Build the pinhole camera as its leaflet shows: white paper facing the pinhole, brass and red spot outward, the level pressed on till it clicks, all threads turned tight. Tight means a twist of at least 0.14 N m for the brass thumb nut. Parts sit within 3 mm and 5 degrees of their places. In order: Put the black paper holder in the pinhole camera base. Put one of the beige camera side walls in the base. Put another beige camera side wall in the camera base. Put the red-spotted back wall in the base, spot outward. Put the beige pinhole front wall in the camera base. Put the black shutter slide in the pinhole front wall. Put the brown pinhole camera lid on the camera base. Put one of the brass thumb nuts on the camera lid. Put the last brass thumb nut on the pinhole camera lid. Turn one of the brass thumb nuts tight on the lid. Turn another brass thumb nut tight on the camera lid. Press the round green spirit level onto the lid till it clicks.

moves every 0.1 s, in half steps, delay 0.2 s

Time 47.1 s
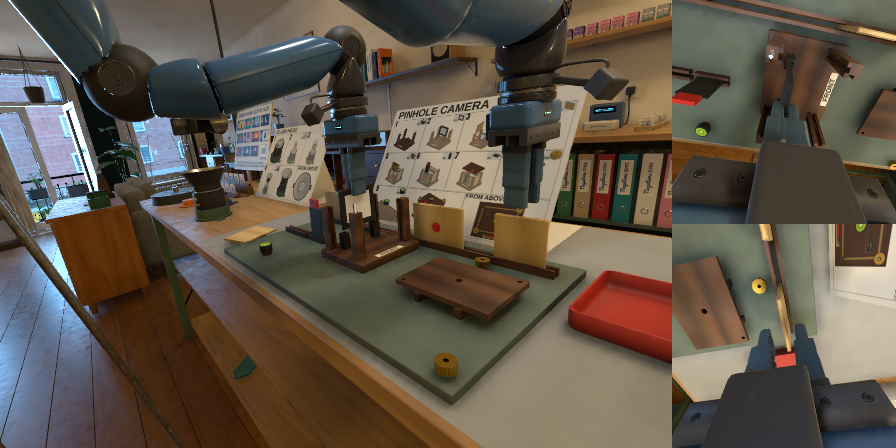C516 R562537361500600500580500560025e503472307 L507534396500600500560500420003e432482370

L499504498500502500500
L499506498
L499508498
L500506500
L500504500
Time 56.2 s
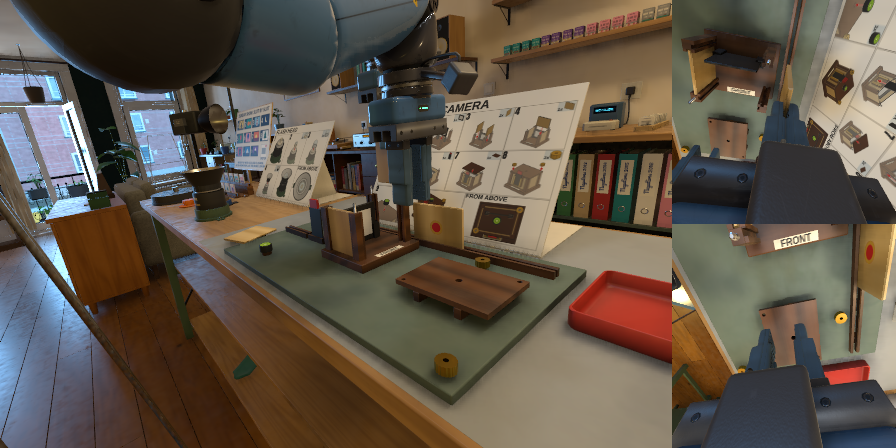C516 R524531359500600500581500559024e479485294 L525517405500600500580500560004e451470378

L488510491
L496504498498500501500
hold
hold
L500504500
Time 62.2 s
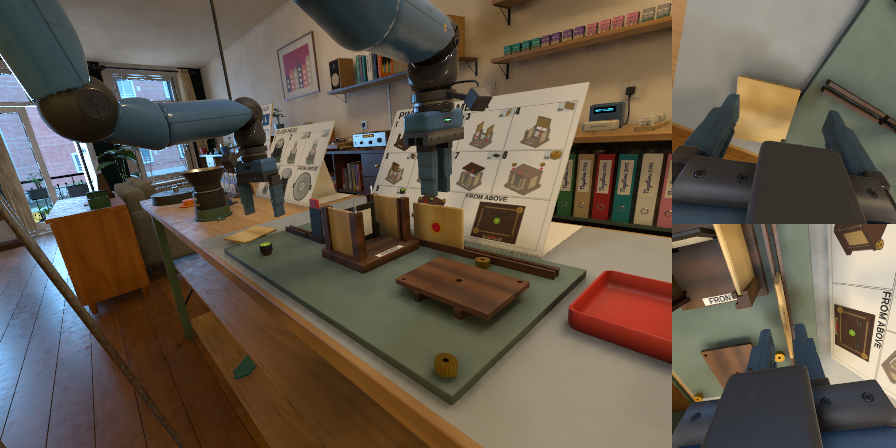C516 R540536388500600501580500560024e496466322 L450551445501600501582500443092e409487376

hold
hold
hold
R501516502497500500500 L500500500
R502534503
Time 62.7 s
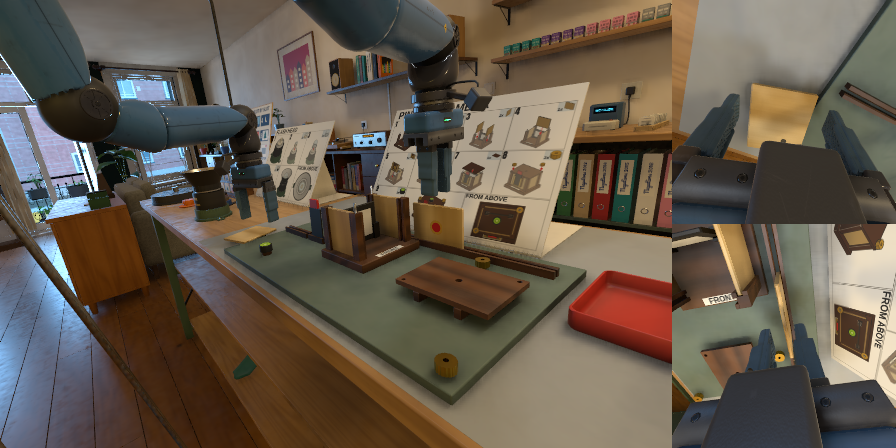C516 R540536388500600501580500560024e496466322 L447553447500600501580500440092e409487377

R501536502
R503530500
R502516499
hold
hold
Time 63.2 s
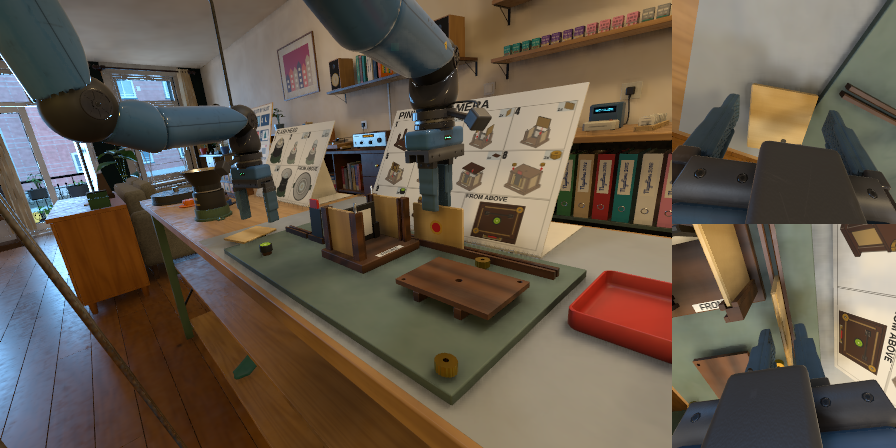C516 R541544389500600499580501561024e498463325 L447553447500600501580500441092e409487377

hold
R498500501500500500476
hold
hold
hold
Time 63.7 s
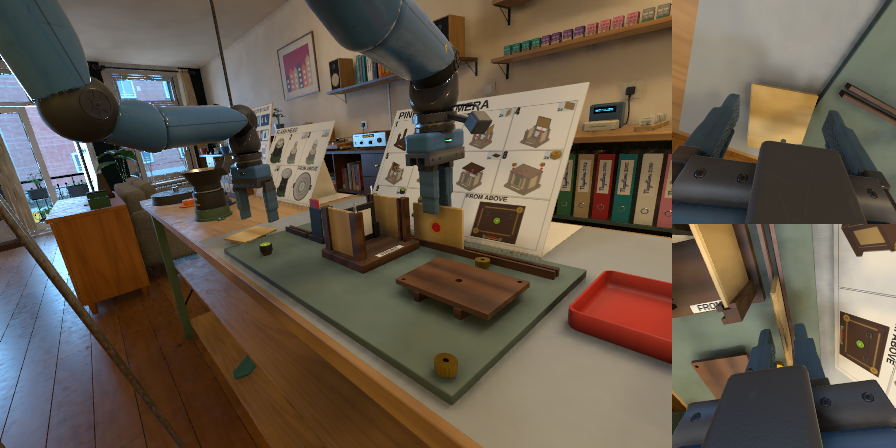C516 R541544389500600499580500560024e498463325 L447553447500600501580500441092e409487377

hold
hold
R500496500
R500478500500504500500
R497456500500514500500
R494434502502534499500
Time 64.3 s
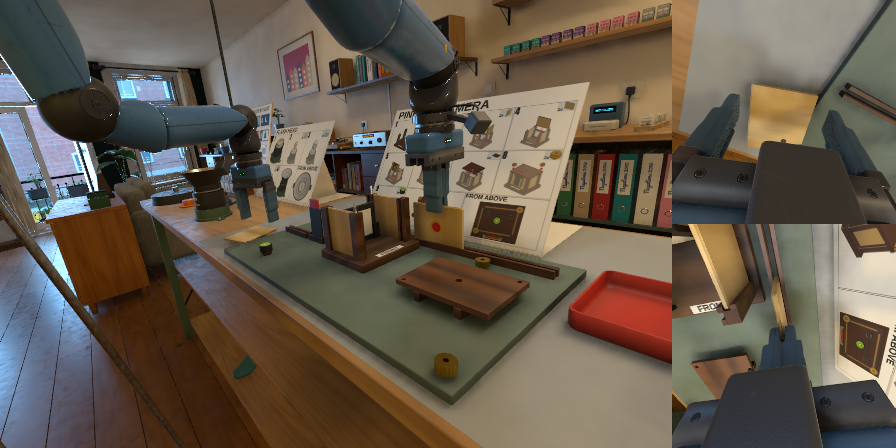C516 R541544389500600499580500560004e498463325 L447553447500600501580500441092e409487377

R488420501500552500500
R487414503500562500500
R484414505500566500500
R472428509498568501500
R457444513498568501500
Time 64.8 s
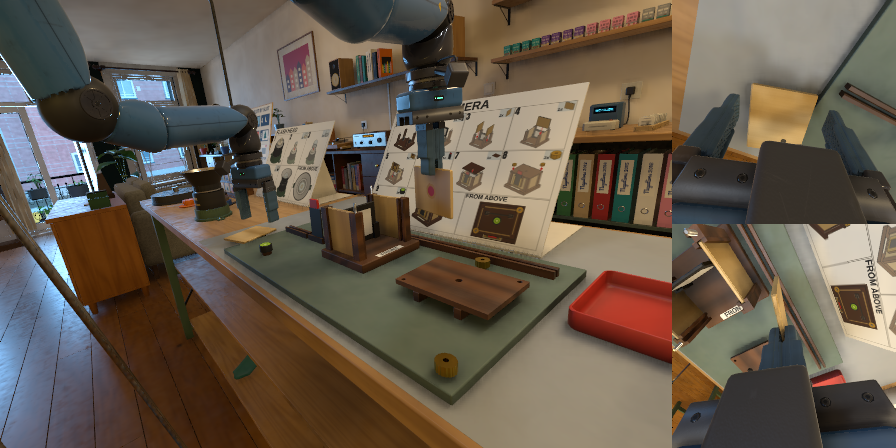C516 R539525389501600500596499528004e495467322 L447553447500600501580500441092e409487377

R438468521500566500500
R423488524500566500500
R416504525500566500500
R414512526501566502500
R422518523501562502500
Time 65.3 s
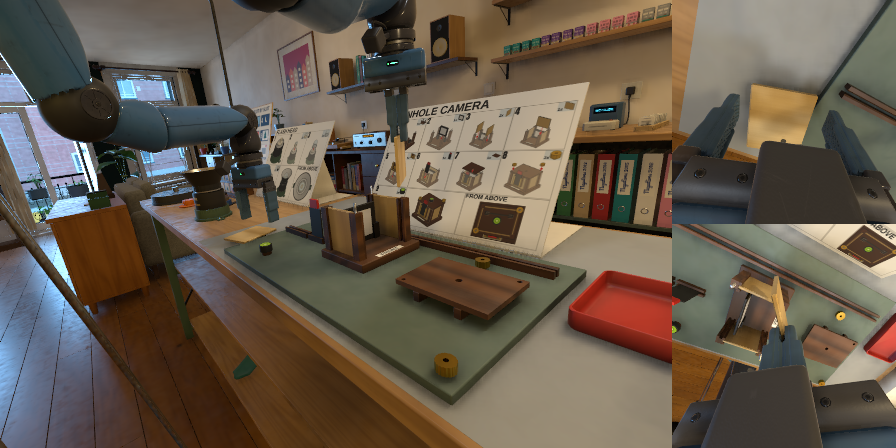C516 R525513394501600500593499464004e489468324 L447553447500600501580500441092e409487377

R432520520500554500500
R453520514500538500500
R473518508501520502500
R490510503501508502500
hold
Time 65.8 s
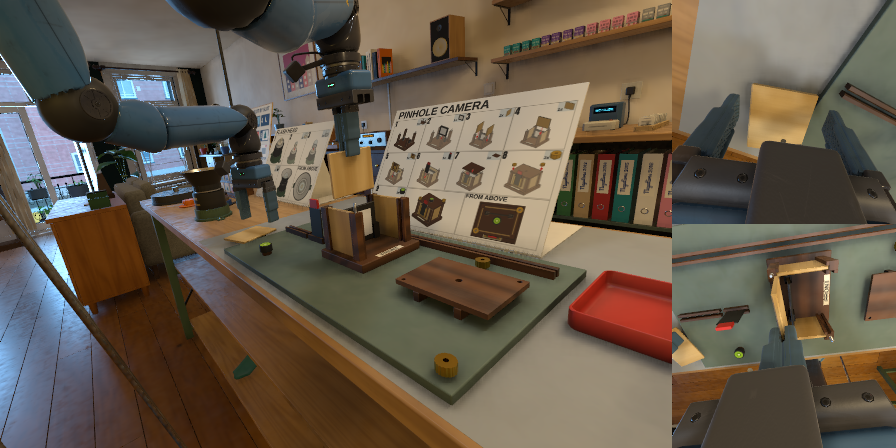C516 R505517400501600500563499422004e480470325 L447553447500600501580500441092e409487377

hold
hold
R500504500
R500508500
R499508498
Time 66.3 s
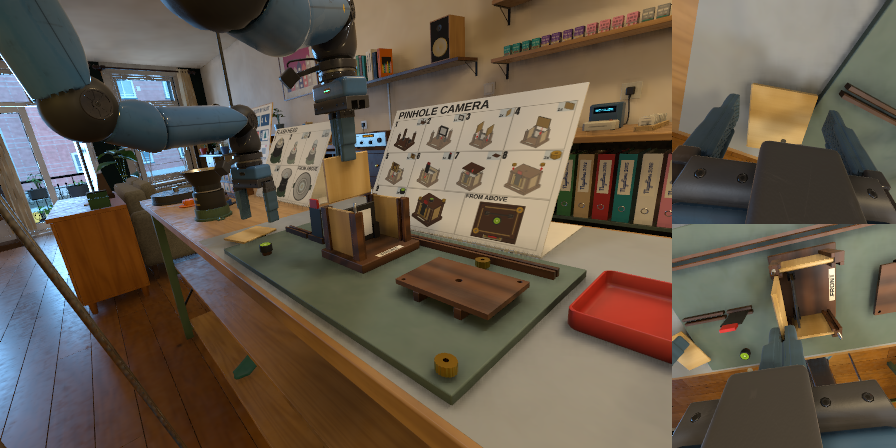C516 R504519400500600500560500420004e480470325 L447553447500600501580500441092e409487377

R499508498
hold
hold
hold
R500518500 L498512501500502500500
R500540500 L498526501
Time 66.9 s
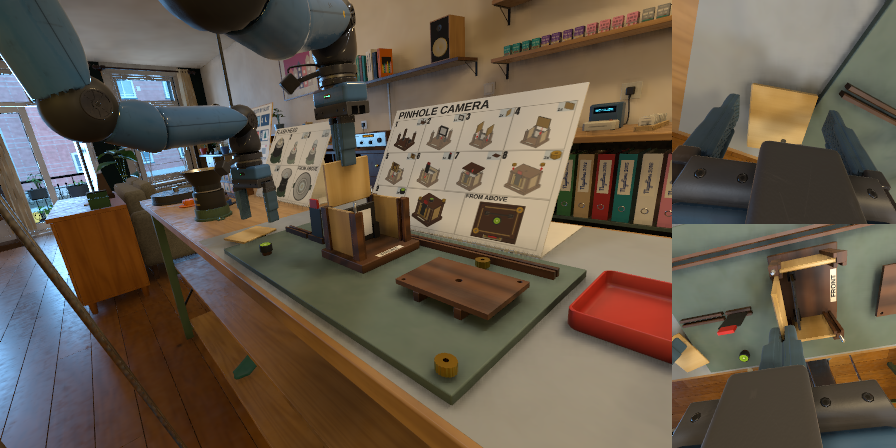C516 R503521400500600500560500420004e480471324 L447553447500600501580500441092e409487377

R500548500 L501528502
R500550500 L501522502
R500550500 L500518500
R500548500 L499518498
R500536500 L499510498
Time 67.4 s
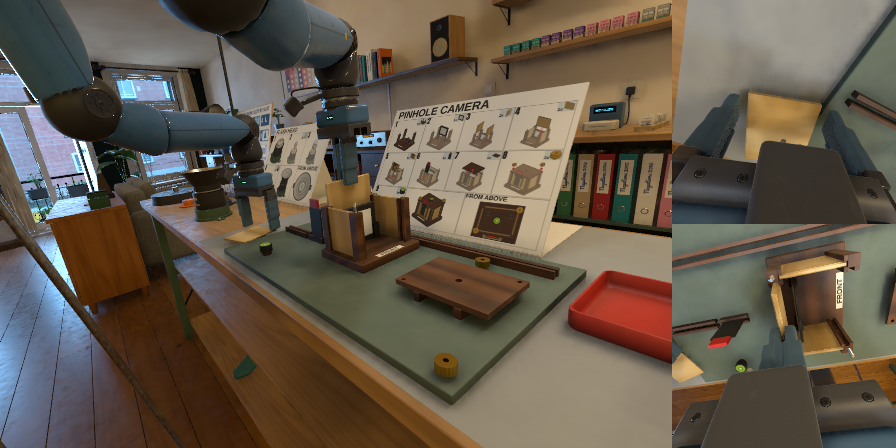C516 R503531400500600500560500420004e480471324 L447559447500600501580500440092e409486378

R500524500
R500512500
hold
hold
R499500498500502500510 L500500500500500500460
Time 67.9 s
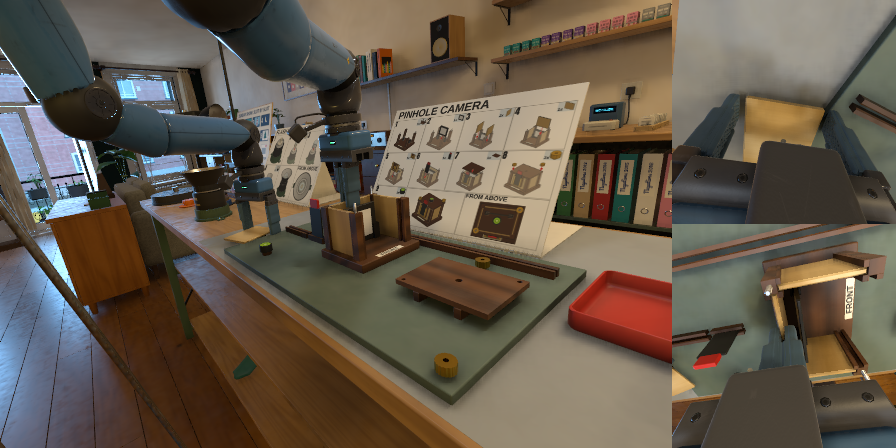C516 R504540400500600500560500420004e480470325 L447561447500600501580500440092e409486378

L500500500500500500460
R500500500 L500500500500500500460
hold
L500500500501500502460
L500500500501500502490
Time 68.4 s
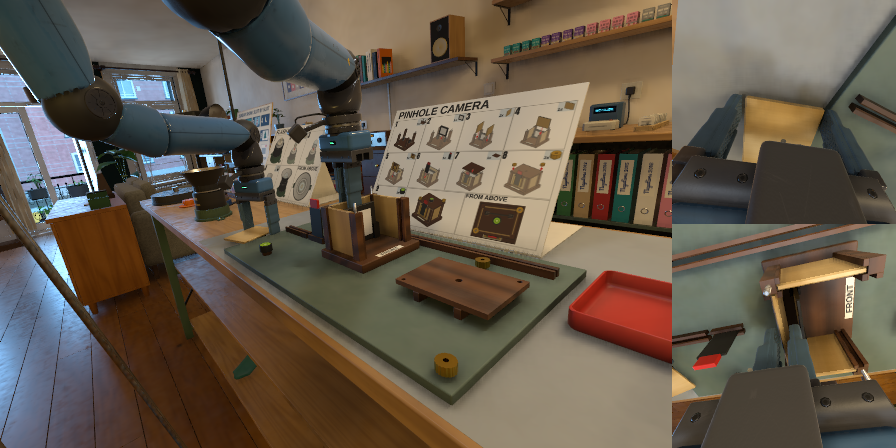C516 R503540400500600500559500420014e480470325 L447561447501600500580499440081e409486378

R500488500500498500500 L500492500500500500490
R500470500500496500500 L500478500500500500490
R494462502501484507500 L505468494502510496500
R487464503499464518500 L513466480503526490500
R482466503498452524500 L521470468505540484500
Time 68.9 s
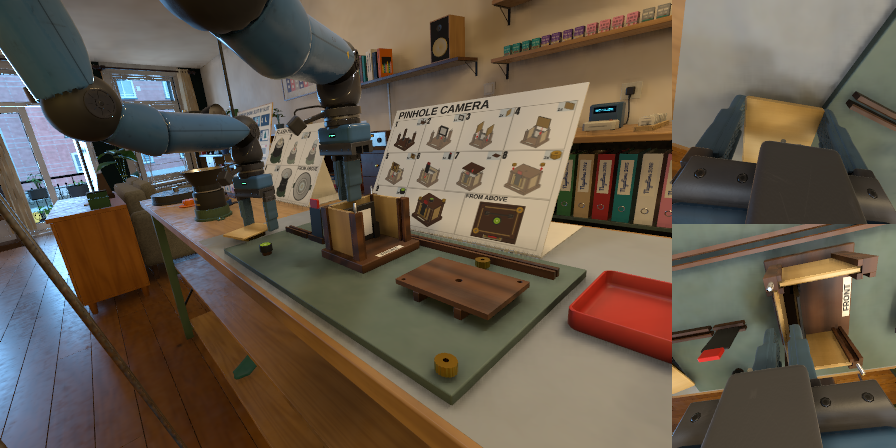C516 R503536400499600500562500422014e480471324 L447558447501600501579500439079e409486378

R481468505502446526500 L529478460508552478500
R479466506506444528500 L533482454512560476500
R479466506508446529500 L533480454515562473500
R481466505510448530500 L533478454518560474500
R481466505513448530500 L533478454522558476500
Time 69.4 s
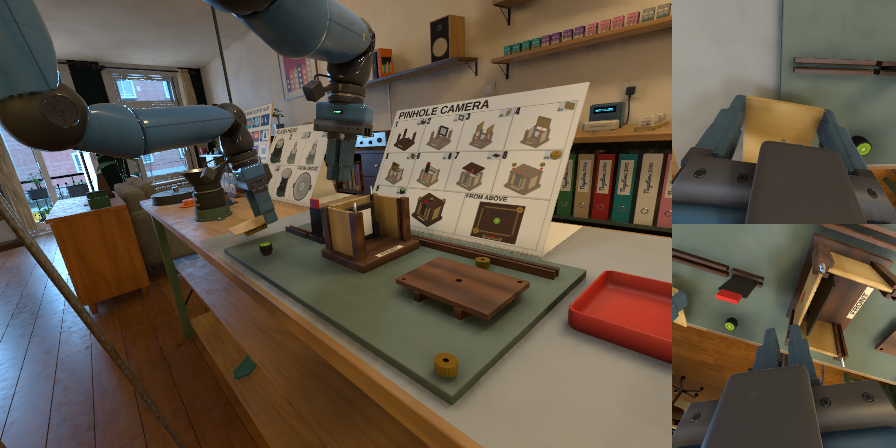C516 R498527402476597497589520460014e484466328 L455551437520598504543495410079e403489367

R481468505515450529500 L532480453526558475500
R484468505516454528500 L533480451529558475500
R484470505513466520500 L534478453531556478500
R484470505509480511500 L532476453534554479500
R488476504505490506500 L532478453537552476500
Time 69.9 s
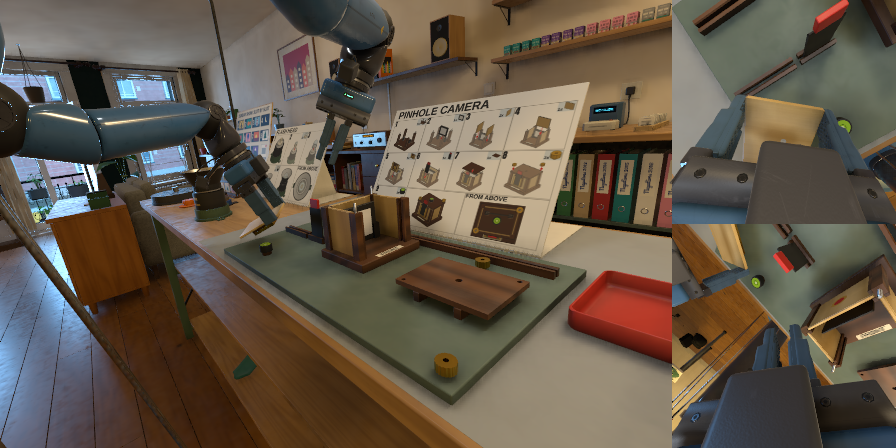C516 R493518403453588492588547507014e489459334 L464545424546589508488515402079e395489353

L532478453540550477500
L530476454543548480500
L530476454545546480500
L532476453547544479500
L530476451550542479500
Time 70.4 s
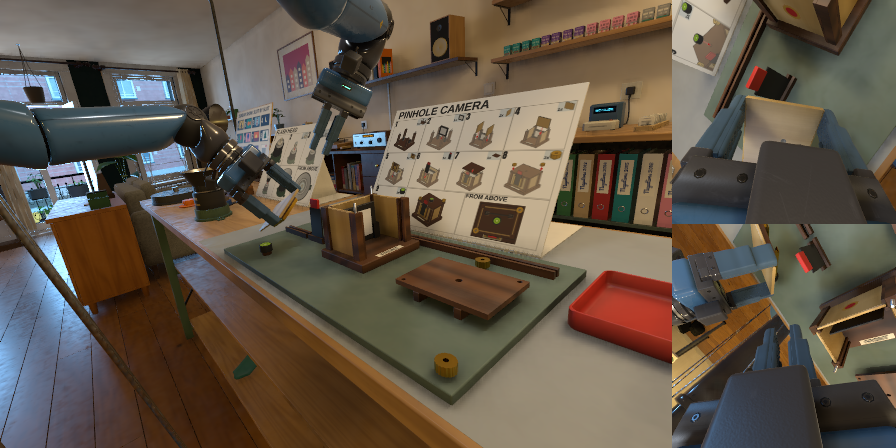C516 R491514404450586492585550514014e490458335 L473539411567573512452555431079e386487342

L529476455551538481500
L528476458549534482500
L525480460539526485500
L519484465523516490500
L513488475510508497500
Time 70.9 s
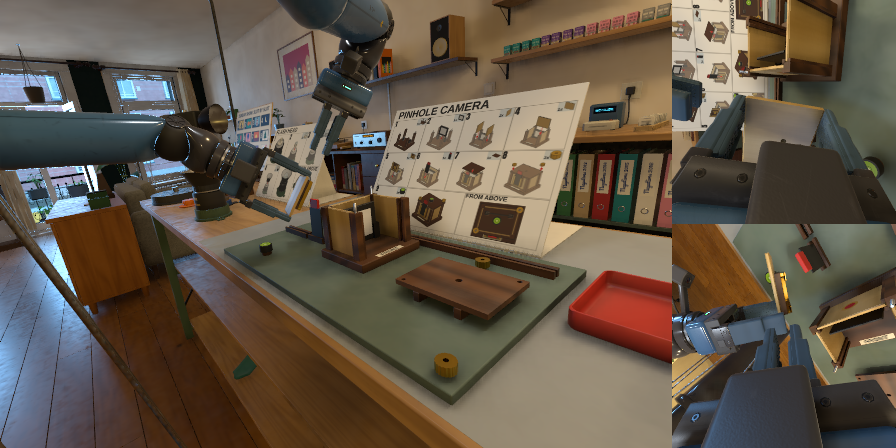C516 R491514404450587492585550514014e490458335 L481532398583554514449584483079e376484336

L506494488504502499500
hold
L500500500
hold
R500498500500500500514
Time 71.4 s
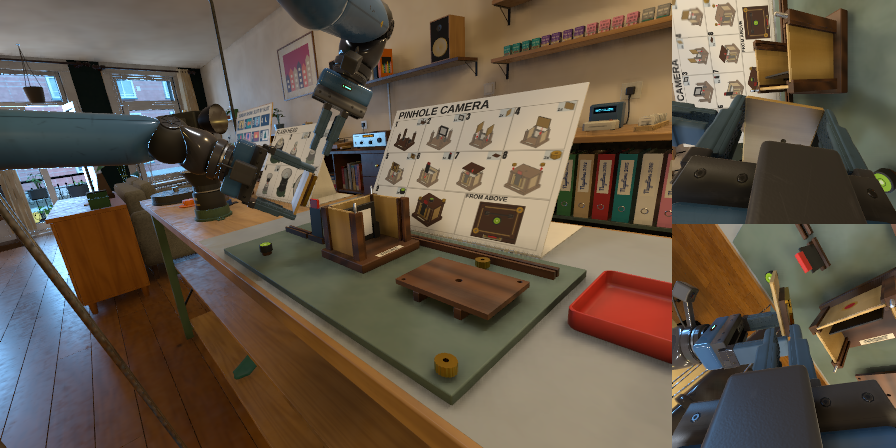C516 R491514404451587492585550514014e490458335 L484530394585550514451587493079e372483337

hold
hold
hold
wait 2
R493510498
R484526495
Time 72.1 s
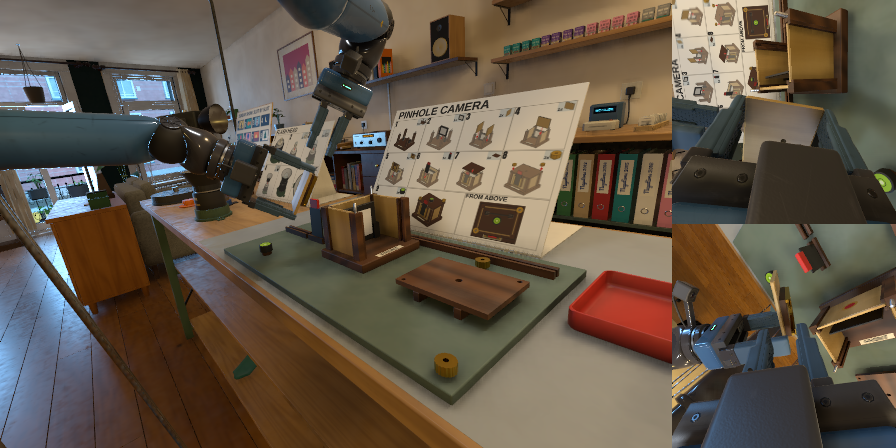C516 R491514404450586492585550514028e490458335 L484530394585550514450587492079e372483337

R478538494
R476538496
R479534496
R483530498
R488522497
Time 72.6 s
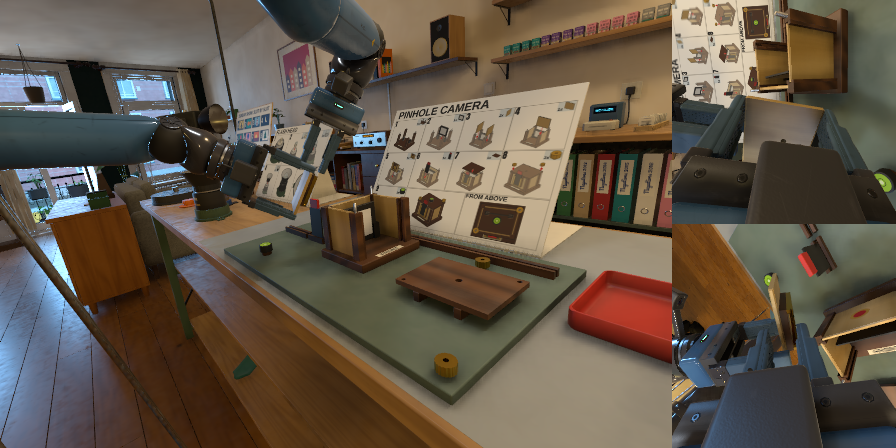C516 R486522403450586492585550514028e487460334 L484530394585550514450587492079e372483337

hold
hold
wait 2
R500500500500500500472
hold
hold
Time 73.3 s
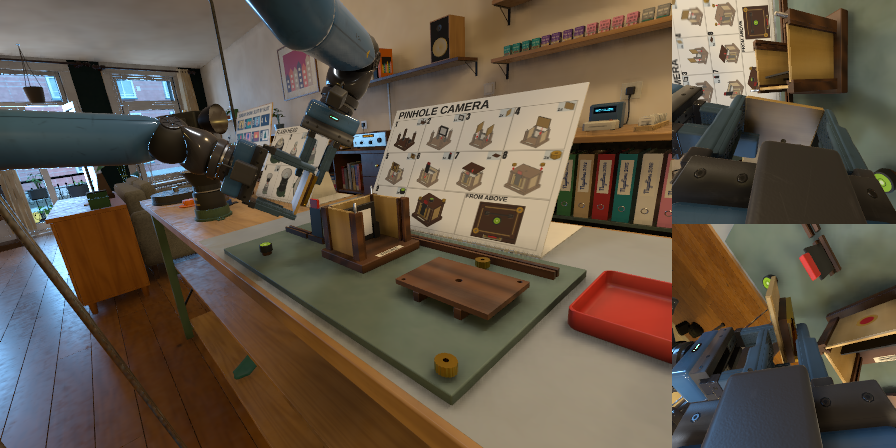C516 R484526403450586492585550514028e486461334 L484530394585550514450587492079e372483337

hold
hold
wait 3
L500500500500500500515
hold
hold
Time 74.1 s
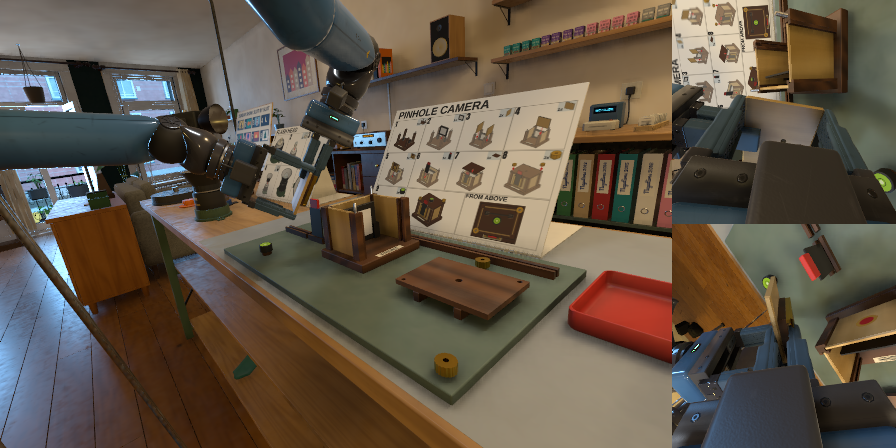C516 R484526403451587492585550514012e486461334 L484530394585550514451587492079e372483337

hold
R500498500
hold
L490494497
L474484495
L458476492
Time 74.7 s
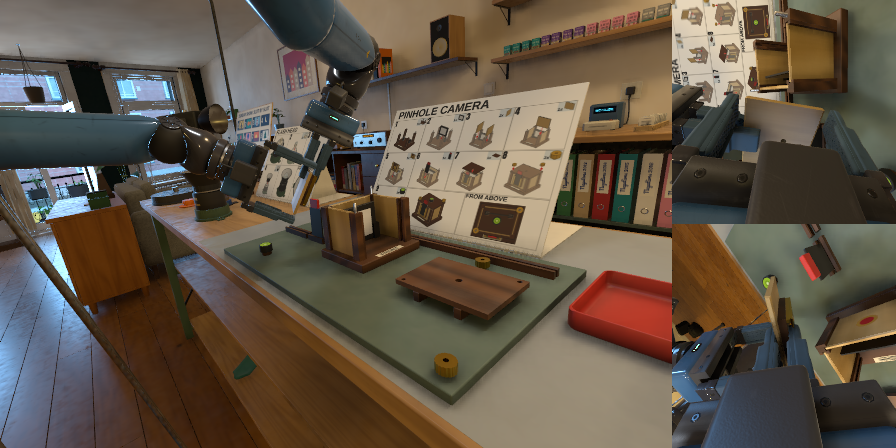C516 R484526403450586492585550514012e486461334 L484531394585550514451587492094e372483337

L444466490
L447466490
L459476493
L476486496
L492494499
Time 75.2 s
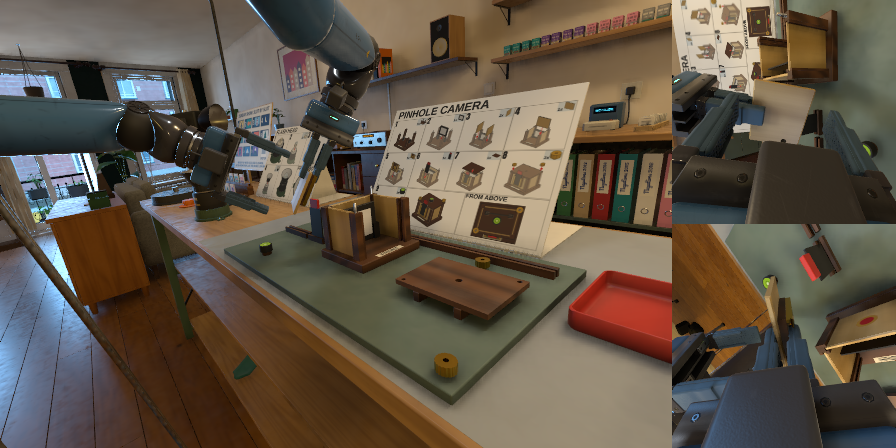C516 R484526403450586492585550514012e486461334 L472524392585550514450587492094e369478326

hold
L500500500
hold
R505492496498506494500 L499500498500500500460
R515480491493518488500 L499500498500500500460
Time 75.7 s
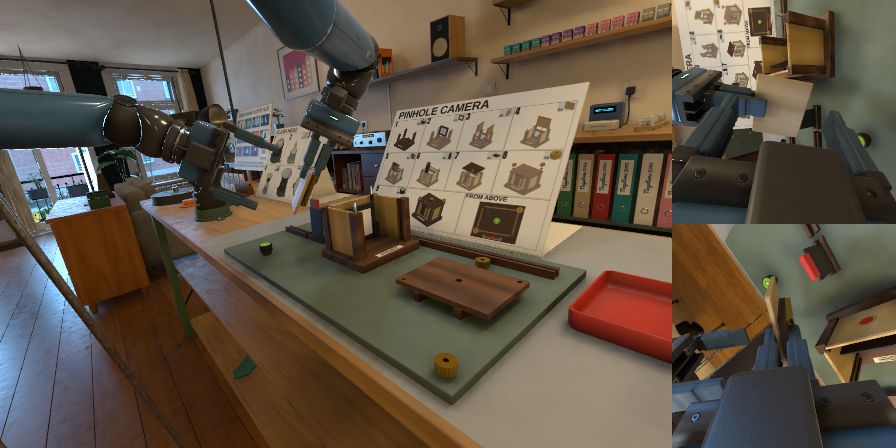C516 R484526403450586492585550514012e486461334 L469522392585550514450587492094e370477322

R527470482488530481500 L501500502497500502460
R540464474483544475500 L505504506495498509500
R551468468482552471500 L510508513492496516500
R557478463484556469500 L513510517487494520460
R562488459487560470500 L514512522484492525460
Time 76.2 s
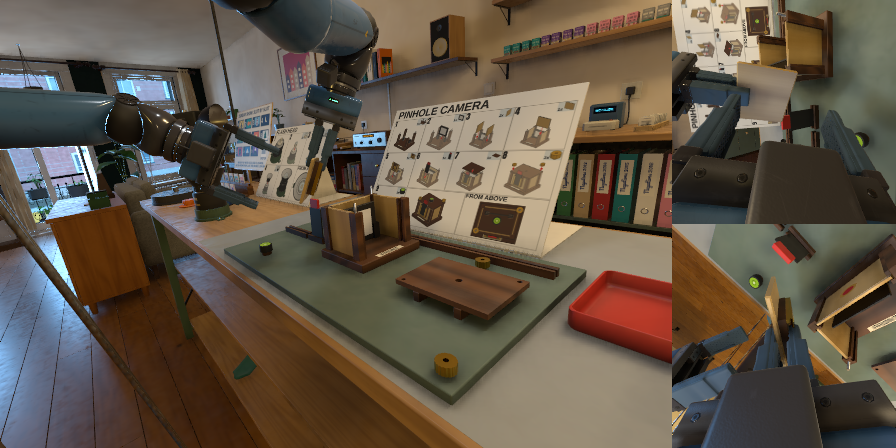C516 R490520399462592495592537489012e484467328 L469522392584553513448585490083e370478323

R568498457490562470500 L516512523485492527470
R568506457492558471500 L514510522486492528500
R562512459496554472500 L514512522486490528500
R547514469501542479500 L514512522486490528500
R528516481502526486500 L514510522486490528500
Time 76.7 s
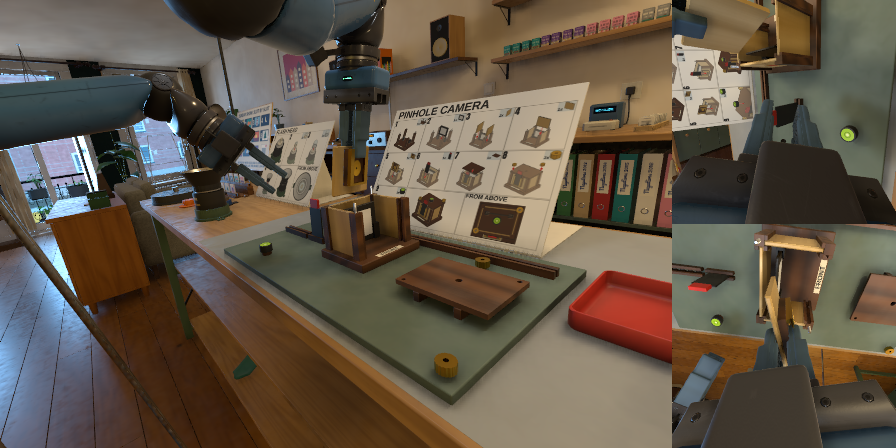C516 R508517388488599498577508437012e483474317 L473526398568572510431568476024e376484336

R515514491499514493500 L513510523488488530500
L513510523489488529500
L512510521489488529500
R500500500500500500500 L512510521489488529500
L514508522491488527500
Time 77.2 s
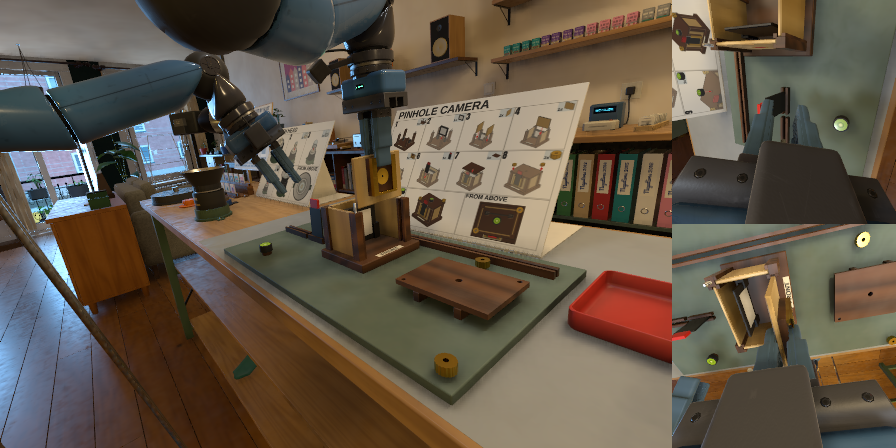C516 R516521383500600500560500420012e482477312 L477529404545589507419544460024e389489350

L513508520491488527500
L513508520492488529500
L512506521492488529500
L512506521494488528500
L510506520495488526500
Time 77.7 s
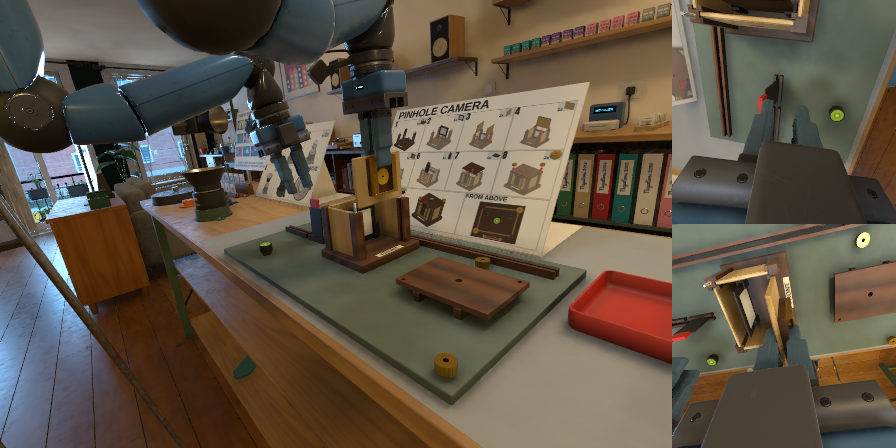C516 R516521383500600500560500420012e482477312 L481532410519598502417517447024e406489363

L513504520496490521500
L517504522497494512500
L513504517499498506500
hold
hold
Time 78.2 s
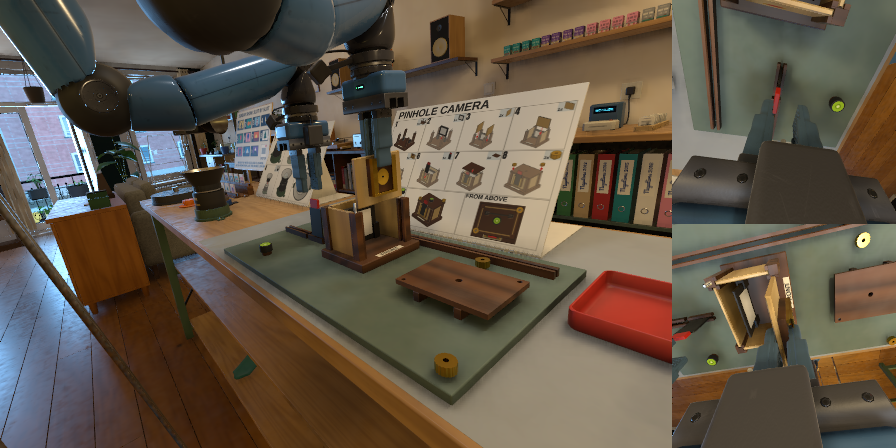C516 R516521383500600500560500420012e482477312 L485533416498600498421497439024e420485373

L500500500500500500500
L500500500
hold
R500502500
R498506501
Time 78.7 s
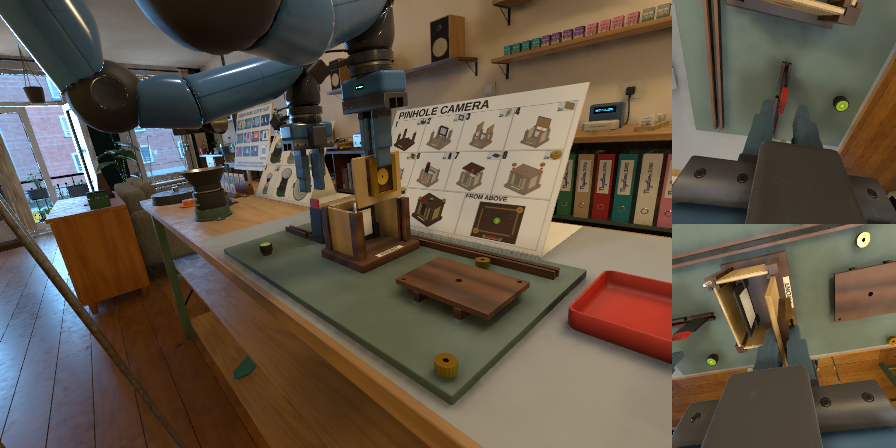C516 R516521383500600500560500420012e482477312 L485534417497600498421496439024e422485374

R498510501
R500508500
R500506500
hold
hold
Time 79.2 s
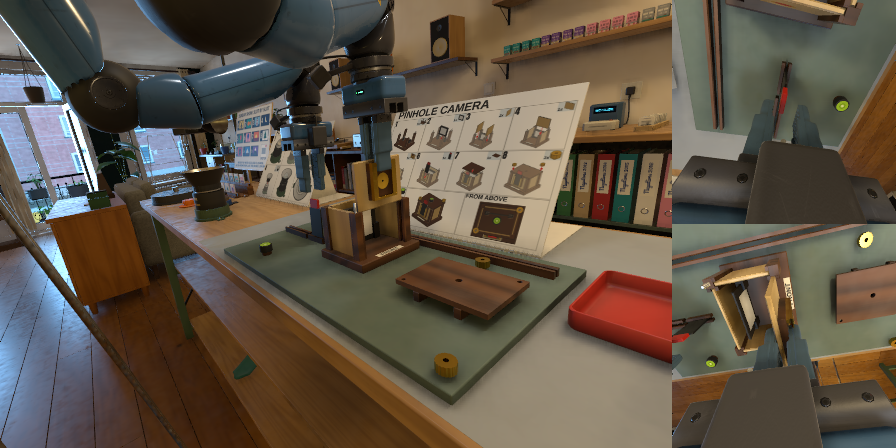C516 R516523383500600500560500420012e482477312 L485534417497600498421496439024e422485374

hold
R499518498 L500516500
R499538498 L502534499500502500500
R499548498 L499536498
R500550500 L499528498
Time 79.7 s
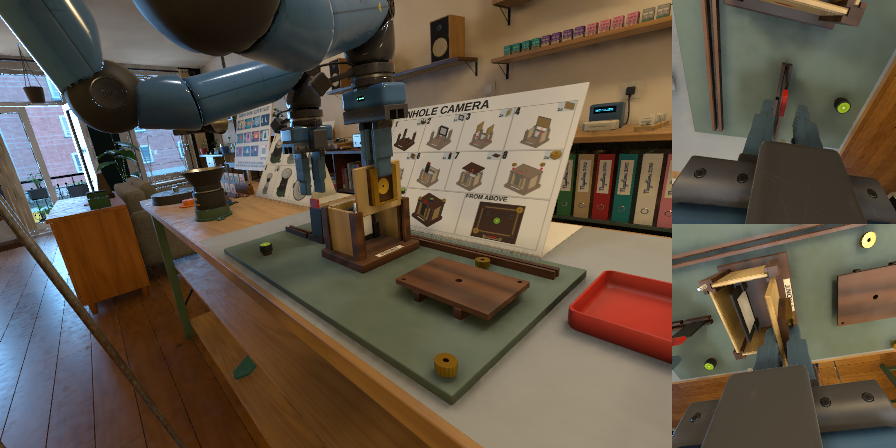C516 R516526383500600500560500420012e482478312 L485536417497600498421496439024e422485374

R502552499 L500516500
R500548497 L500504500500500500500
R499536498
R499524498
R500510500
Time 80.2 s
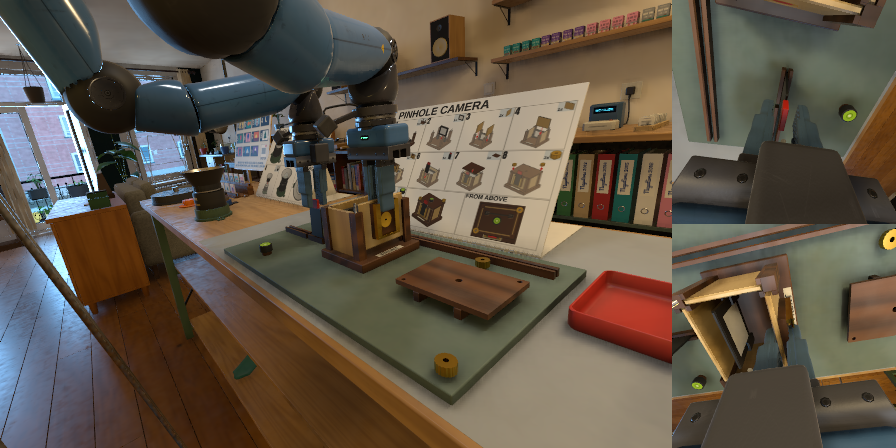C516 R516540383500600500560500420012e482478311 L485542417496600498420496440024e421485373

hold
hold
R499502498500500500522 L500500500500500500476
hold
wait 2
R500500500
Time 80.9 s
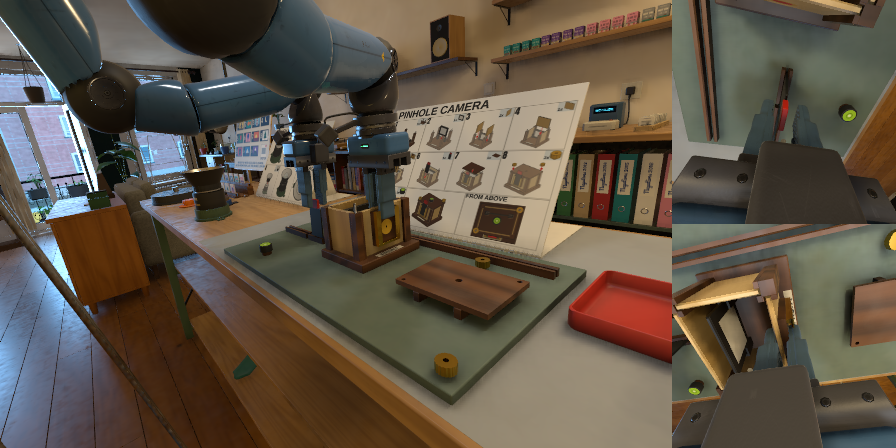C516 R516542383500600500560500420012e482478311 L485542417497600498420496440019e421485373

hold
R500486500 L502488499500496500500
R500466500 L505468496500492500500
R509460493500486500500 L511446491502478499500
R524472476500460500500 L519426483505456496500
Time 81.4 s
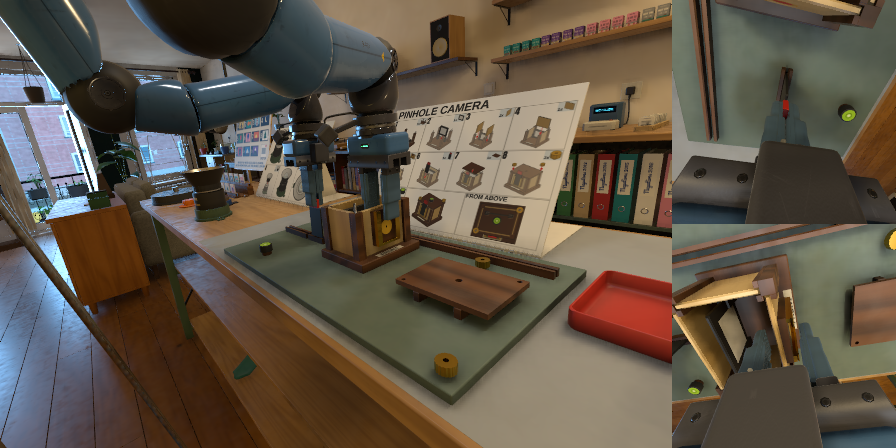C516 R516541383500600500560500420034e482478311 L485541417496600497421496439005e421485373

R533484464500442500500 L525418473505442494500
R538492461500434500500 L530414470505436491500
R541496461500432500500 L534422466503434488500
R541496461500432500500 L541438458502434486500
R541496461500432500500 L549458449499434488500
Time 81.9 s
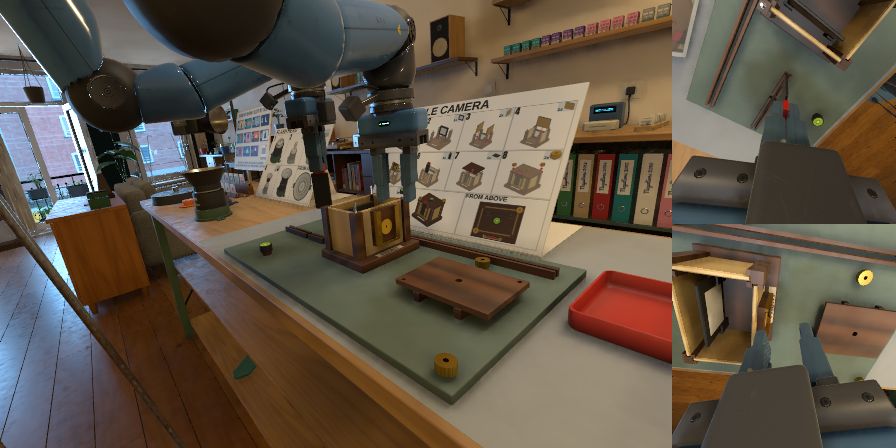C516 R522535376500600500586500450034e483480307 L491521412502600502453502412005e423485372

R541496461499432498500 L558478440494434492500
R541496461499432498500 L561492432492434499500
R539496462500432500500 L561504428491434505500
R541496461500432500500 L557512433492438506500
R541496461500432500500 L552520440493442508500
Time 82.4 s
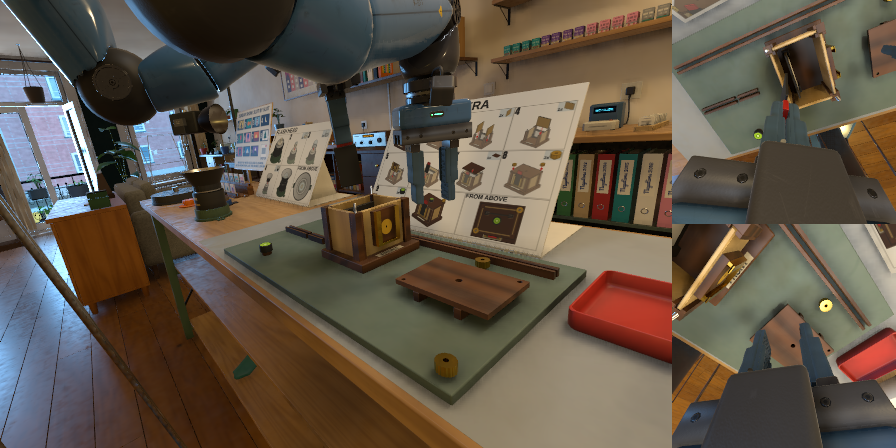C516 R534533366500600500599500513034e486481302 L505511397508600503516502401005e431482369

R539494459500432500500 L539524452495454506500
R538494461500432500500 L521522471496472505500
R539496462499432498500 L509516488498486504500
R539496462499432498500
R537494463500434500500
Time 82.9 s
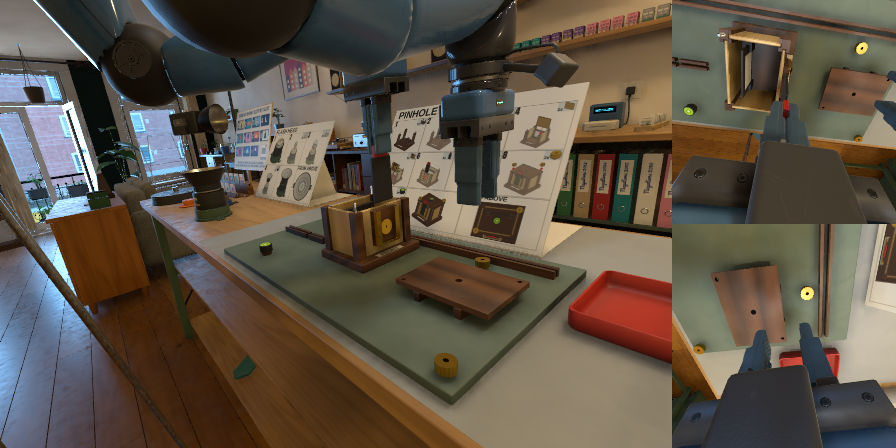C516 R545532354499600500570500571034e489481298 L517516382500600500559500419005e441478367

R536494465500438500500
R534496469500452500500 L499500498
R531498471500470500500
R520498480500486500500 L500500500
R508498491
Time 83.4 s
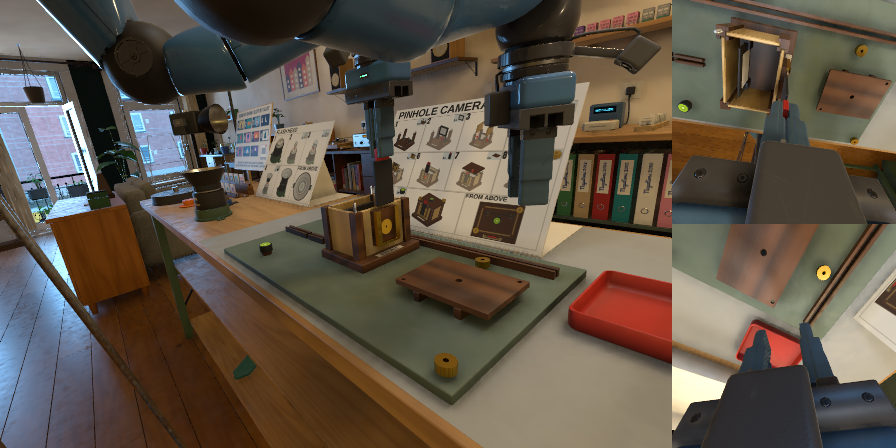C516 R556531345499600500520500598034e494481296 L518517382500600500560500420005e442478366

hold
hold
hold
hold
L499502498499500498500
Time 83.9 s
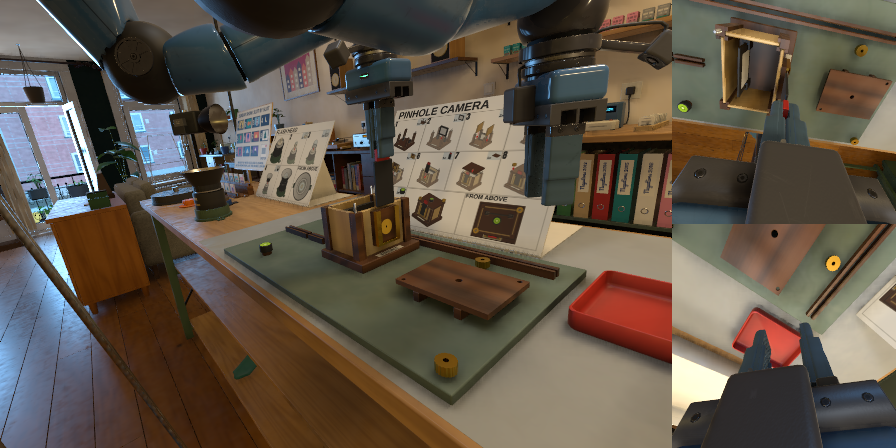C516 R559531342499600500513500599034e495480295 L518517382500600500560500420005e442478366

L499506496
L499508498
L500508500
L500508500
L500506500
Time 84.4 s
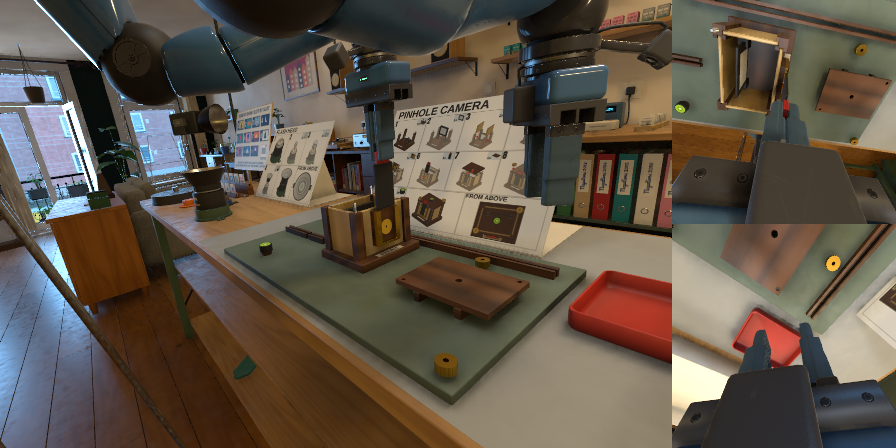C516 R559531342499600500514500599034e495480295 L518519381500600500560500420005e441478366

hold
L499500498
L499500498
hold
L500502500
